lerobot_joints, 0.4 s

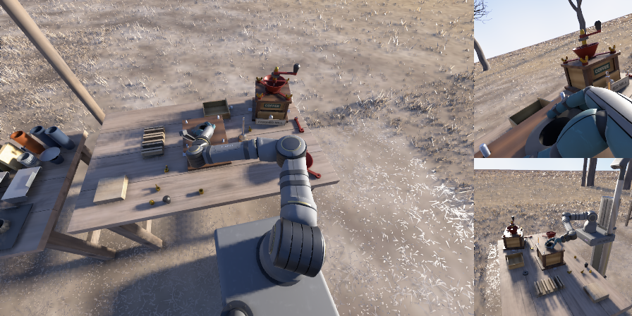R joints 26 89 78 105 -163 89 172, 605 189 935, 81 38 -45, 46 -89 7, 58, tips 16 5 106, 18 73 107, 1 78 105. Torso joints 543. Base. Head -11 54. Camera 12 144 1506, 57 -12 -81, -20 -98 0
{"j1.pos": 26.3, "j2.pos": 88.7, "j3.pos": 78.5, "j4.pos": 105.2, "j5.pos": -163.1, "j6.pos": 89.1, "j7.pos": 171.7, "grip.pos": 72, "thumb_x.pos": 16.3, "thumb_y.pos": 5.4, "thumb_z.pos": 105.9, "index_x.pos": 18.3, "index_y.pos": 73.0, "index_z.pos": 107.4, "middle_x.pos": 1.1, "middle_y.pos": 78.3, "middle_z.pos": 104.7, "t1.pos": 543.4, "forward.pos": 0.0, "left.pos": 0.0, "turn_left.pos": 0.0, "pan.pos": -11.5, "tilt.pos": 54.3}

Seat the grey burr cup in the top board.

{"j1.pos": 26.2, "j2.pos": 88.7, "j3.pos": 78.6, "j4.pos": 105.2, "j5.pos": -162.9, "j6.pos": 89.2, "j7.pos": 171.6, "grip.pos": 83, "thumb_x.pos": 13.8, "thumb_y.pos": 5.0, "thumb_z.pos": 106.6, "index_x.pos": 17.6, "index_y.pos": 81.5, "index_z.pos": 106.6, "middle_x.pos": 1.4, "middle_y.pos": 93.7, "middle_z.pos": 103.3, "t1.pos": 543.5, "forward.pos": 0.0, "left.pos": -0.1, "turn_left.pos": 0.0, "pan.pos": -11.5, "tilt.pos": 54.2}
